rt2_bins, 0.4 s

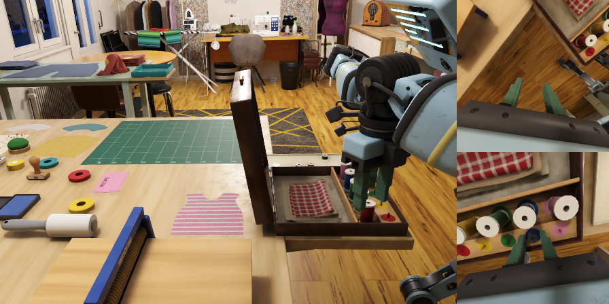R 352 -41 41, 0 0 -100, 1 -100 0, 29. L 455 300 182, 0 -1 -100, -84 -54 0, 42. Base. Camera 652 885 523, 7 -91 -40, -100 -6 -3

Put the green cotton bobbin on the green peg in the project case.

0 129 125 156 126 127 138 188 128 128 128 128 128 128 157 128 128 128
